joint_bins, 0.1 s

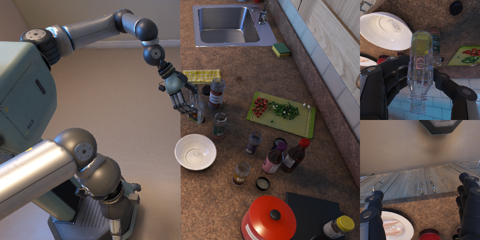R joints 137 47 -126 116 -78 28 62, 470 -273 173, 0 0 -100, 0 100 0, 126, tips 0 -75 145, 23 74 147, 0 74 147, -23 74 147. L joints 82 49 -67 113 -69 -22 26, 641 132 178, 62 -34 -71, 48 87 1, 34, tips 0 26 145, 23 -25 146, 0 -25 147, -23 -25 147. Torso joints 735. Camera 651 -460 828, -7 62 -78, 100 8 -2

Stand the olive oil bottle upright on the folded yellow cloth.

128 128 128 128 128 128 128 255 128 128 128 128 128 128 128 128 128 128 128 128 128 137 128 132 128 126 133 39 128 128 128 128 128 128 128 128 128 128 128 128 128
